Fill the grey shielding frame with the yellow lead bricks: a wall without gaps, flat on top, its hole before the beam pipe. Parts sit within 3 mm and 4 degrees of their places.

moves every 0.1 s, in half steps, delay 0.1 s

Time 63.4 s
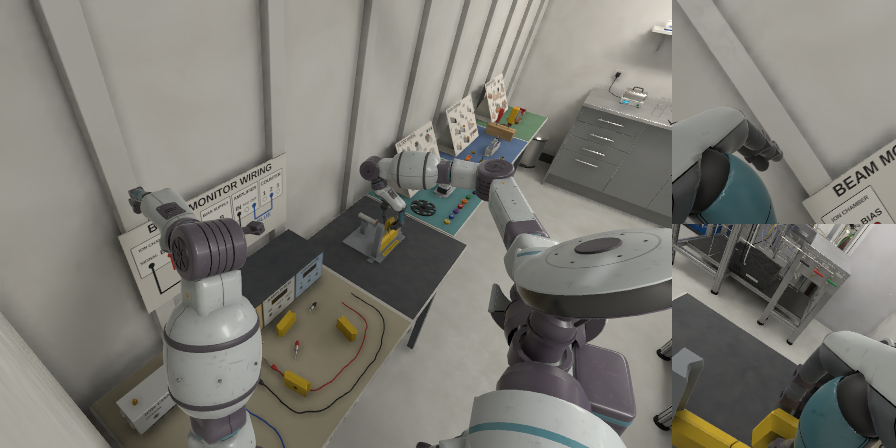C539 R576737546501600499581499441018t521538653i529577654m506577654e646654511 L428625385461585535563552443119t521514652i530370654m506370654e478690296

R481536475
R486524479
R491512488
hold
hold
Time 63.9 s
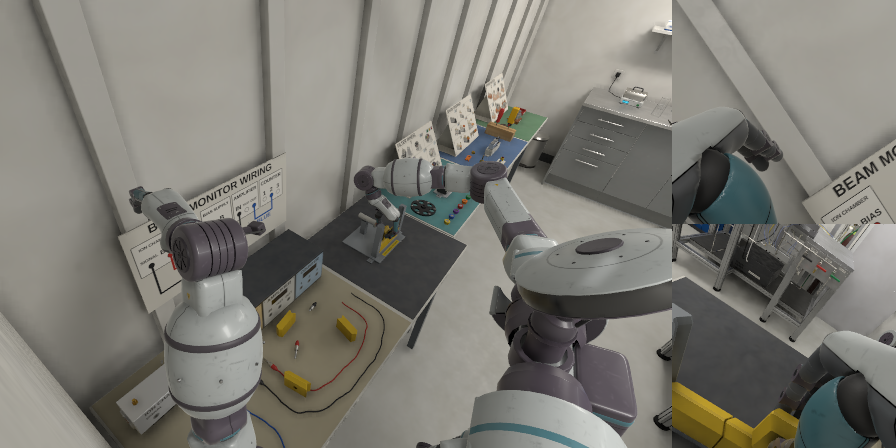C539 R572745542501600500581499442018t521538653i529577654m506577654e642656511 L428624385461585535563552443119t521514652i530370654m506370654e478690296

hold
hold
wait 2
R501494498
hold
hold
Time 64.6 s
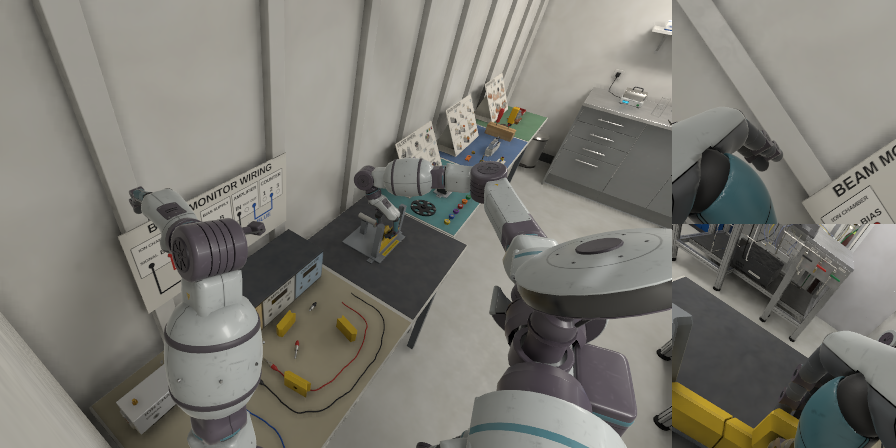C539 R572745542501600500581499442018t521538653i529577654m506577654e642656511 L428624385461585535563552443119t521514652i530370654m506370654e478690296

hold
hold
R497496498
R494498495
R493500492501502498500
R494502491
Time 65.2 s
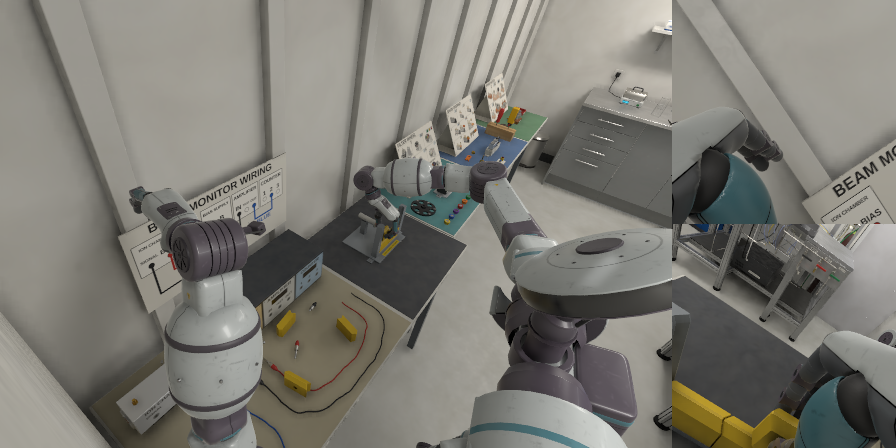C539 R572745541501600500581499442018t521538653i529577654m506577654e642656511 L428624385461585535563552443119t521514652i530370654m506370654e478690296

R494502491
R495502494500502500500
R495502494
R496504495
R496506495e490496503
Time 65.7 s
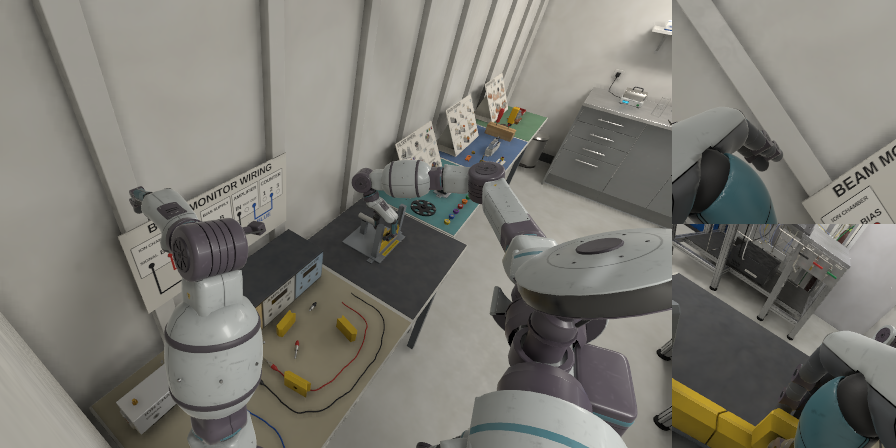C539 R571746540502600501580499440018t522538653i529577654m506577654e640657511 L428624385461585535563552443119t521514652i530370654m506370654e478690296

R498508496501500498500
R497504498
R498502496500500500500
R498502496
hold
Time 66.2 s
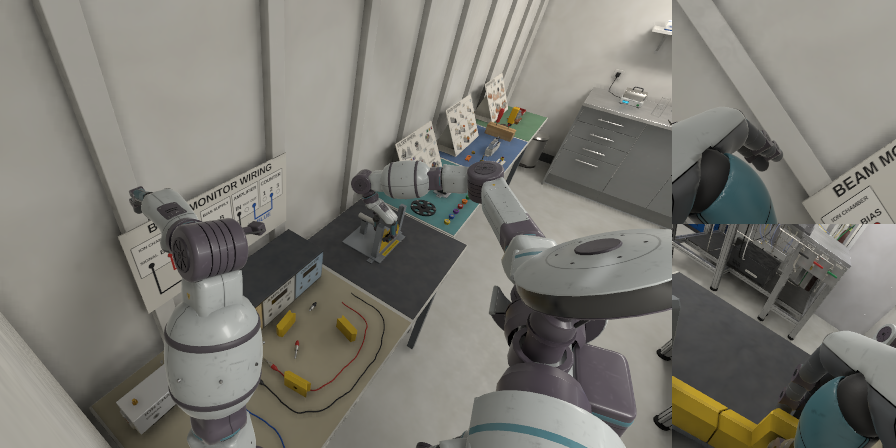C539 R571748540502600501580499440018t522538653i529576654m506577654e639657511 L428624385461585535563552443119t521514652i530370654m506370654e478690296

hold
R498504496t501519494i500487496m500493498
R498502496t500502500i500499500m500499500
R498500496t500499500i500501500m500501500
R497500498
R497498498t500500499i500501499m500501499
R498494499i500501500m500501500
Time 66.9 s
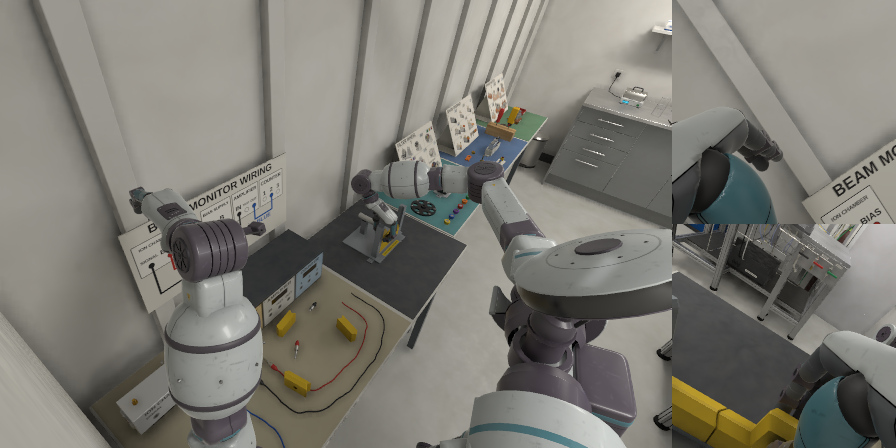C539 R570748539502600501580499440022t522535653i530579655m506579655e639657511 L428624385461585535563552443119t521514652i530370654m506370654e478690296

R500476500t499496500i500504500m500504500
R502452501500502500500t499492500i500509500m500509500
R503424500500510500500t499489501i500511500m500511500
R501408496500516500500t500489500i500511500m500511500
R493416480500520500500i500507500m500507500e513478500
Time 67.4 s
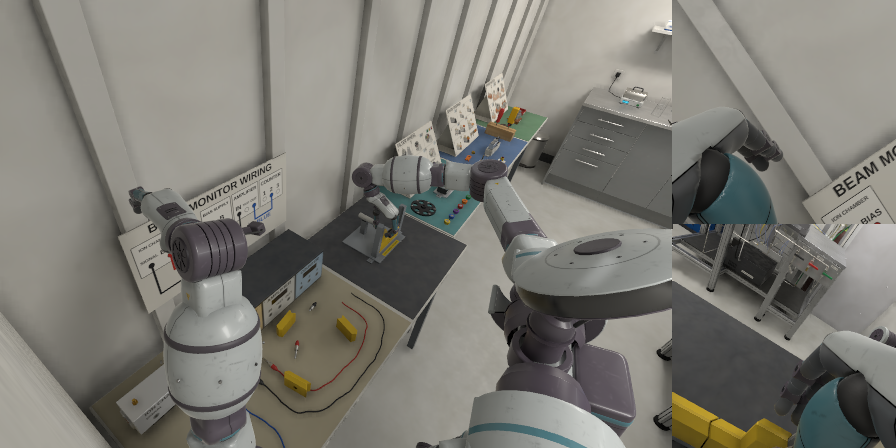C539 R570737539502600501578499438038t521529653i530587654m506587654e642655511 L428624385461585535563552443119t521514652i530370654m506370654e478690296

R480436460498524499500t500496500e506480499
R467468435497526500500e503492500
R455498413497524500500e497500500
R451512403498524499500e489504502
R449516401497524500500e487504500
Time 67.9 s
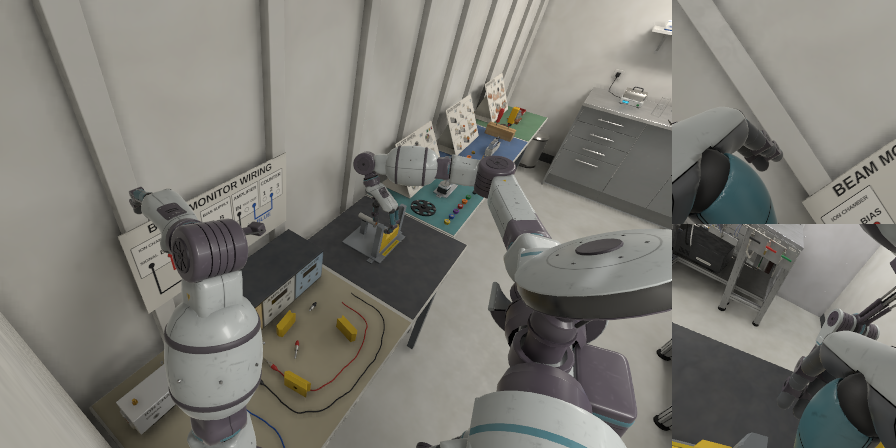C539 R564724526502600501563499423052t521521653i530594654m506594654e644651511 L428624385461585535563552443119t521514652i530370654m506370654e478690296

R451518400498522503500e487504500
R451518400498522503500e484504501
R452522401497524500500e479506501
R449520401496524502500e477506500
R449520401496522502500e477506500
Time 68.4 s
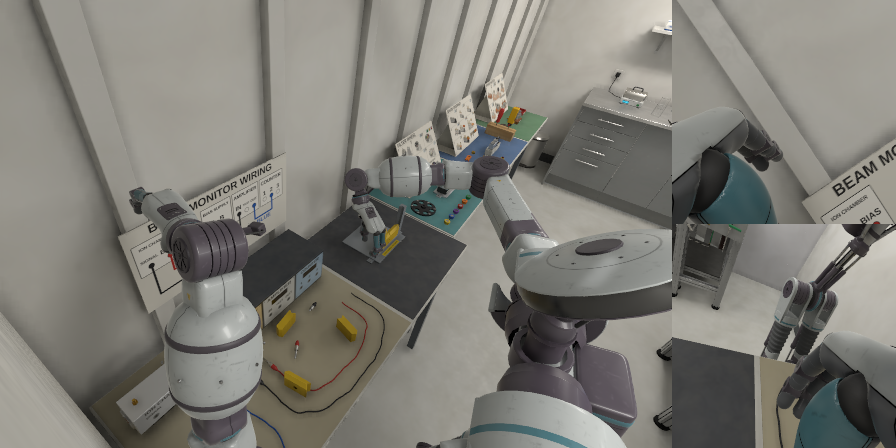C539 R551729499503600501545500411052t521521653i530594654m506594654e639652511 L428624385461585535563552443119t521514652i530370654m506370654e478690296

R451520400498522503500e473506499
R452522398498524503500e470508500
R449518399498524503500e466504499
R451520400496522502500e461506498
R451520400498522503500e460508497
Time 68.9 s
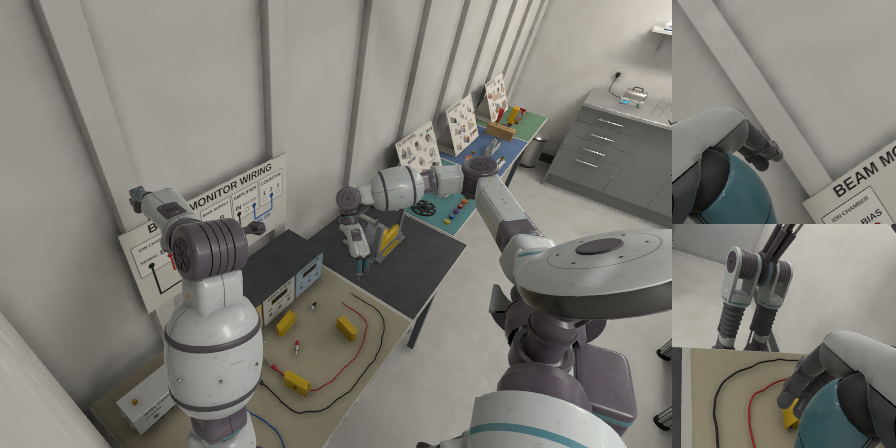C539 R537734472502600501525500403052t521521653i530594654m506594654e631653511 L428624385461585535563552443119t521514652i530370654m506370654e478690296

R451520400498524503500e458508496
R451520400498522503500e454508495
R451520400498522503500e449508494
R451520400498524503500e446508492
R451520400498524503500e443506489
